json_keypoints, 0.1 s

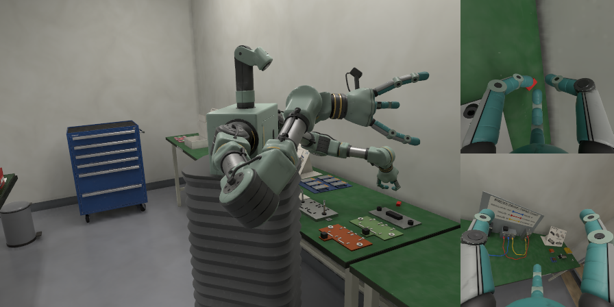R 506 -242 1387, 94 32 -7, 33 -94 3, 142, tips 0 -82 147, 71 41 147, -71 41 147. L 532 623 898, 19 60 -78, 23 74 63, 22, tips 0 23 144, 14 -8 143, -14 -8 143. Base. Camera 418 -1143 1504, -36 90 -24, 93 36 -6
{"right": {"points": [392.4, -280.3, 1395.6, 479.2, -165.0, 1384.2, 532.1, -318.1, 1389.6], "thumb": [0.0, -81.8, 146.7], "index": [70.7, 40.8, 146.7], "middle": [-70.7, 40.8, 146.7]}, "left": {"points": [509.0, 550.6, 991.0, 536.9, 638.0, 910.9, 527.2, 607.2, 884.7], "thumb": [0.0, 23.5, 144.3], "index": [14.3, -8.3, 143.3], "middle": [-14.1, -8.4, 143.2]}, "base": [0.0, 0.0, 0.000]}

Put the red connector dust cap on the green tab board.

{"right": {"points": [392.3, -280.6, 1395.5, 479.1, -165.2, 1384.2, 532.0, -318.3, 1389.5]}, "left": {"points": [533.7, 533.5, 956.0, 564.7, 625.5, 880.8, 551.9, 587.9, 847.4], "thumb": [0.0, 25.7, 146.5], "index": [21.2, -12.7, 146.7], "middle": [-22.0, -12.6, 146.5]}}
